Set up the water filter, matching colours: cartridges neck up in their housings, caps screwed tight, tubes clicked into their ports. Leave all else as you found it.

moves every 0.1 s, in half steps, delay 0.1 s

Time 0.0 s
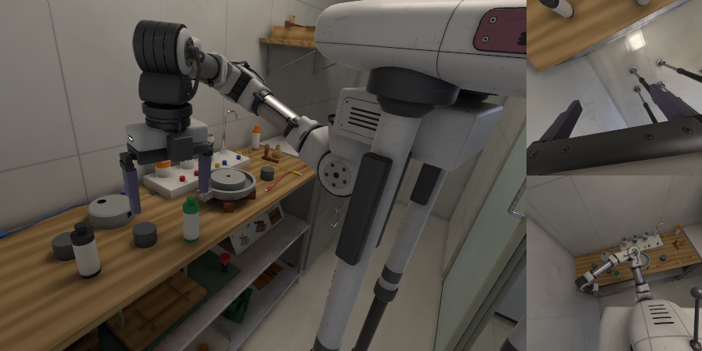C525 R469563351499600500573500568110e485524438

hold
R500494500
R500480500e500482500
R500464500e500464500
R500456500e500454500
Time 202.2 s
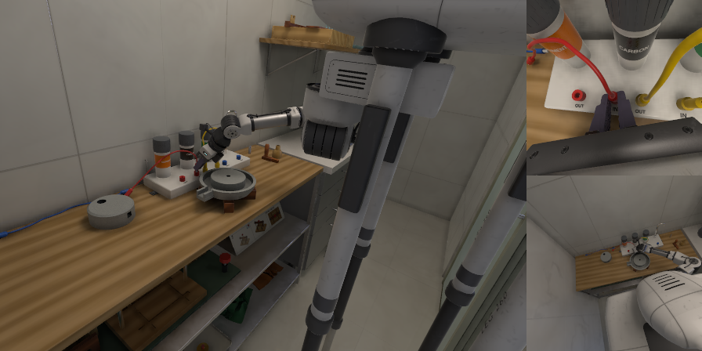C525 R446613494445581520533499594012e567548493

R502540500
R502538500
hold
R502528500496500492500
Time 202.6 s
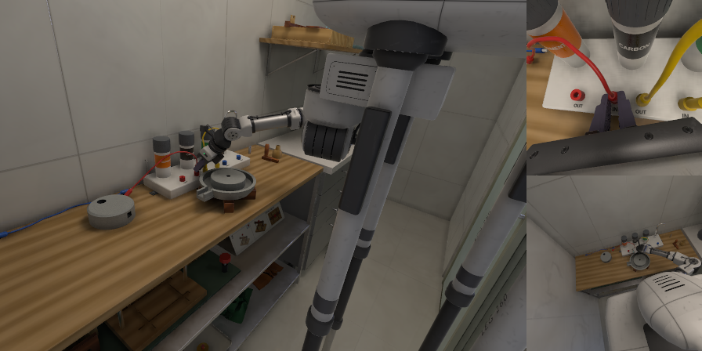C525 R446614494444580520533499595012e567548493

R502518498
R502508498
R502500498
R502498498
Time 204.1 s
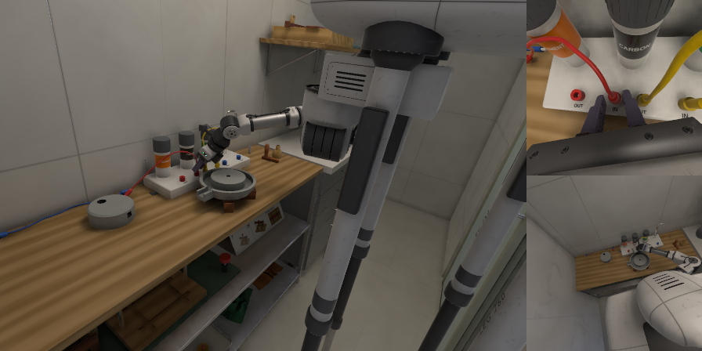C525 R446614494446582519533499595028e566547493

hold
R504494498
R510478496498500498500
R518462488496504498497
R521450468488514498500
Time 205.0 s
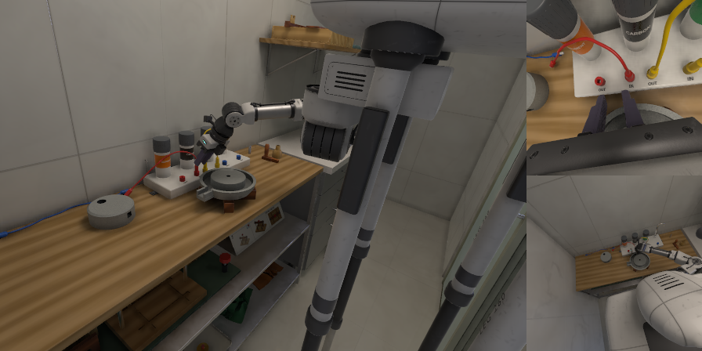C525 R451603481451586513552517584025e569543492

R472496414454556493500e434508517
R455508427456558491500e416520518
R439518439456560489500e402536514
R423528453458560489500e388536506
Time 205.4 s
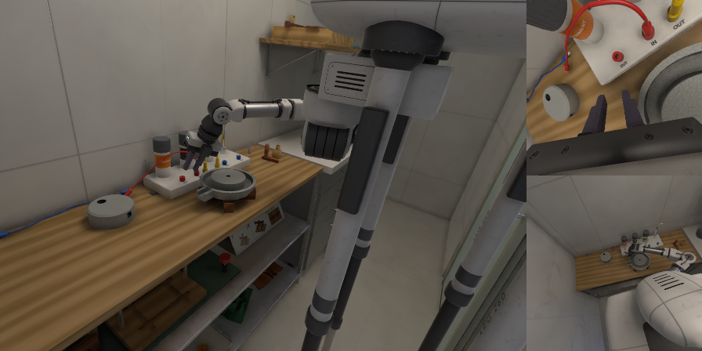C525 R443603463460592502583535543025e551548496

R409532464460558487500e386536500
R402534474464556487500e386536492
R400530484468552485500e388532484
R398528492472548487500e392524478
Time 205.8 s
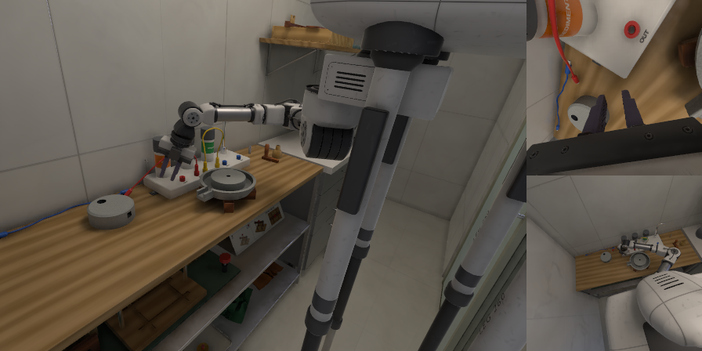C525 R424609457468594492595532498025e528555494

R396526500476544486500
R396524508478540486500
R402522512482536488500
R418518511486530490500e423506465
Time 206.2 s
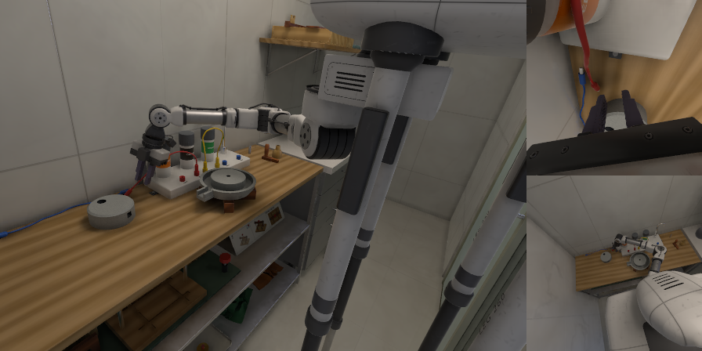C525 R403614458475595484592519467025e507559488

R440512509490520494500e444500473
R468504509496510498500
hold
hold
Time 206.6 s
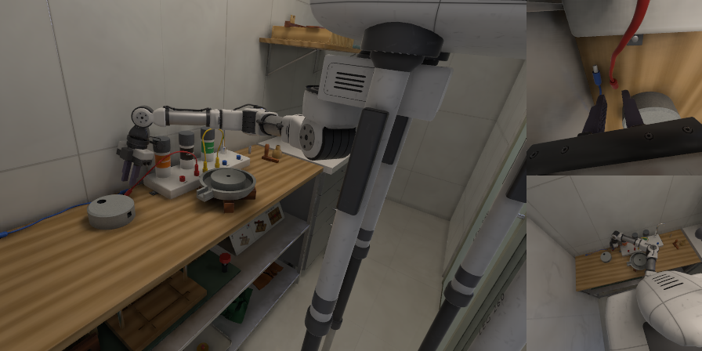C525 R395616459476595482589514457025e499559484

hold
R498514502
R496528502502500500500
R496540500502498498500
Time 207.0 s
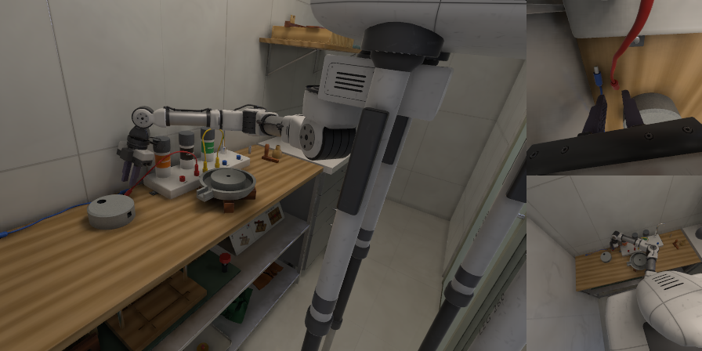C525 R395617459476595482589515457025e499560484

R496542500
R498540500
R498532500
R500520500
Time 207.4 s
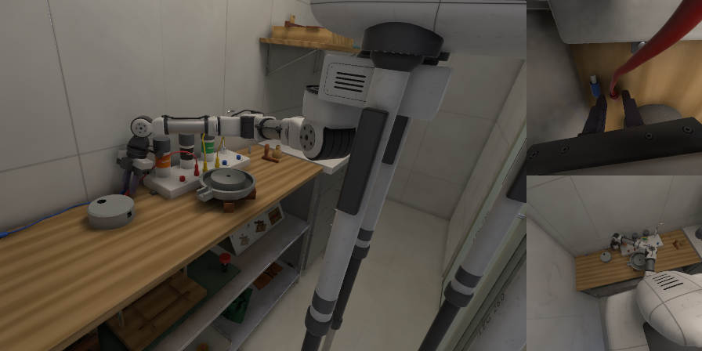C525 R395625459477596483590514458025e498564482

R500512500
R500506500
hold
hold
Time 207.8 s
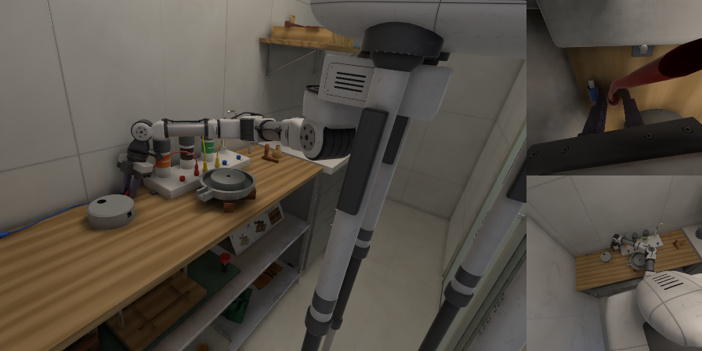C525 R394628459477596483590514458025e498566482

R500500500500500500475
hold
hold
hold
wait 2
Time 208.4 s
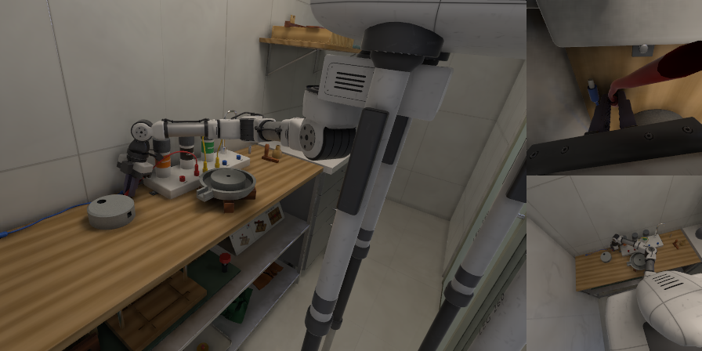C525 R394628459477596483590514458013e498566482

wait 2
R502484500e504482506
R510466498502496502500e510476512
R540454495506480504500
R570452491508466506500
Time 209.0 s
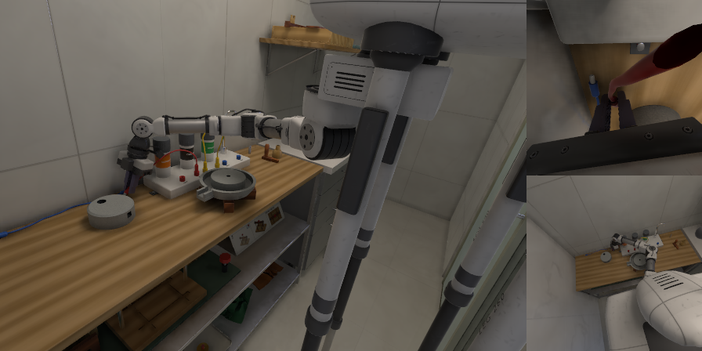C525 R397622458476596483592516463013e501562484

R590452494510454508500
R594452496514450508500e579472537
R590454504528448505500
R584456514542450505500
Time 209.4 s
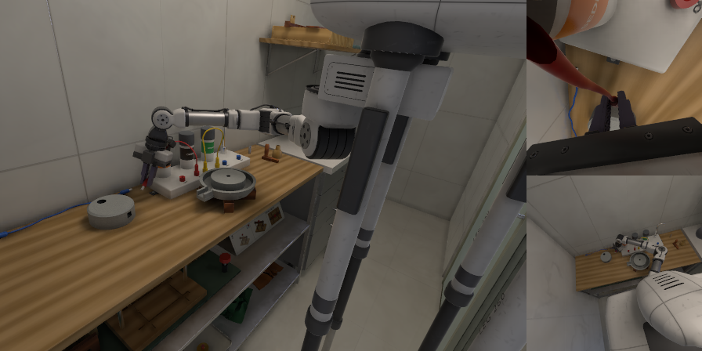C525 R416613458476596487597524497013e517557492

R574464525552452503500
R563474535558456501500e536430515
R553484545562462499500e522426506
R545488557566470497500
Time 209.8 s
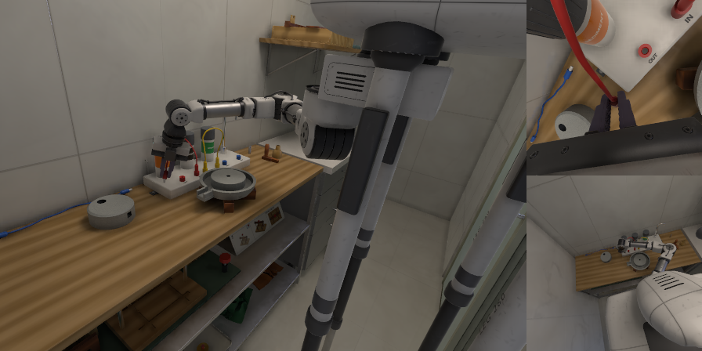C525 R428608463474596513593521532013e524547494

R537488573568486499500
R530488583568502503500
R519496568550508503500e486470494
R509508540530506503500
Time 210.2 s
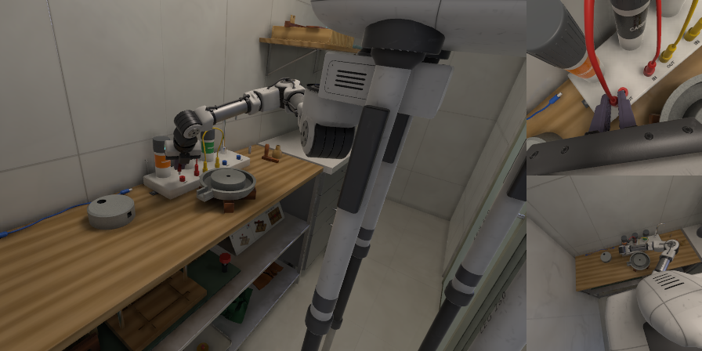C525 R435605478472580553590503544013e526536494

R502510516
R500504504504502500500
hold
R500500500500500500500
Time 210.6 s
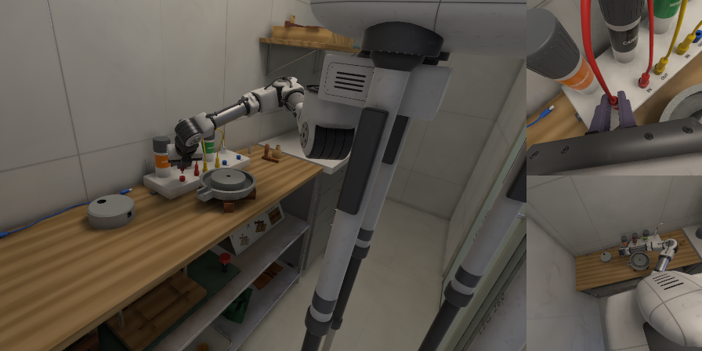C525 R435607481473575560591499542013e523534494

hold
hold
R500506500498500500500
R498514502
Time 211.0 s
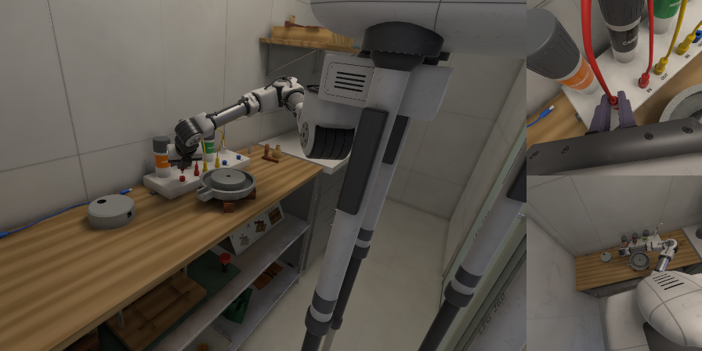C525 R435607481472575560591500542013e524534494

R498518502498500498500
R498518502498500498500
R500518500498500500500
R500516500
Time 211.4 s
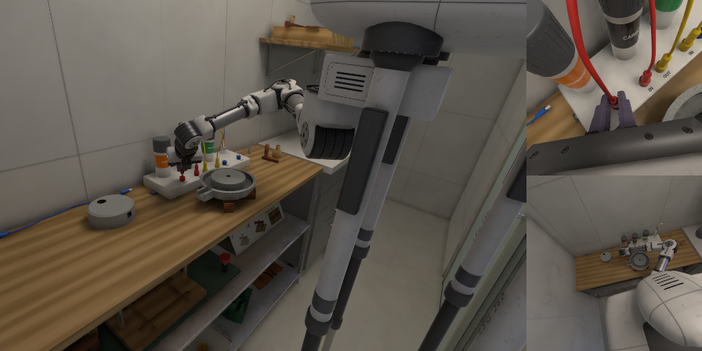C525 R435611482473576559591500542013e523537494

R500514500
R500512500
hold
hold
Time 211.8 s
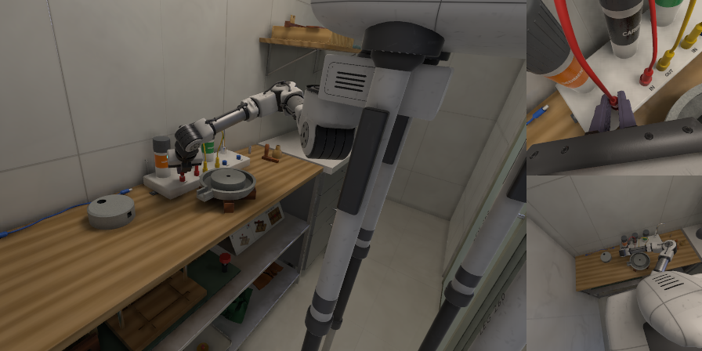C525 R435612482472576559591500542013e523538494

hold
R500514500e498500500
R500522500
R500526500
R500532500
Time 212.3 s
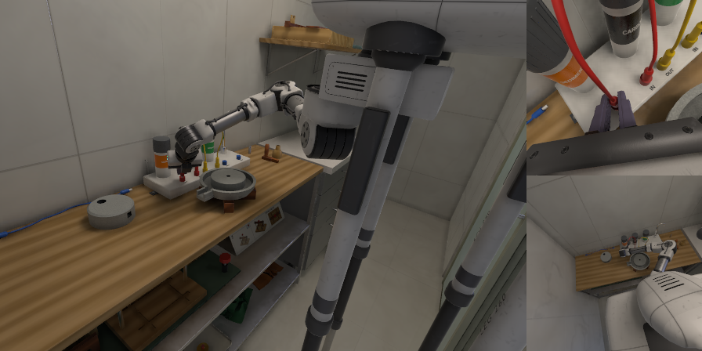C525 R435613482472575559591500542013e523538494

R500538500
R500538500
hold
hold
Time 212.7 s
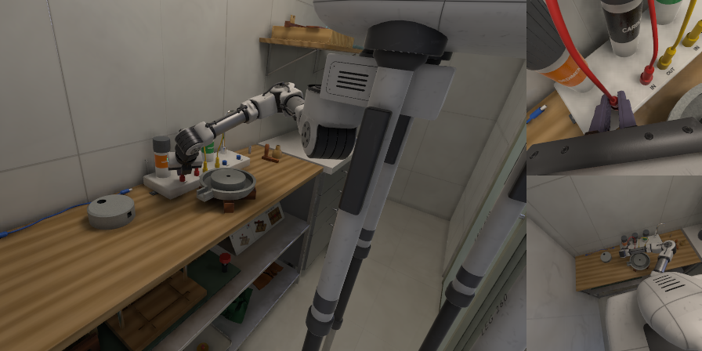C525 R435614482472575560591500542013e522540494

R500530500
R500520500
R500508500e502494500
R500500500e502488500
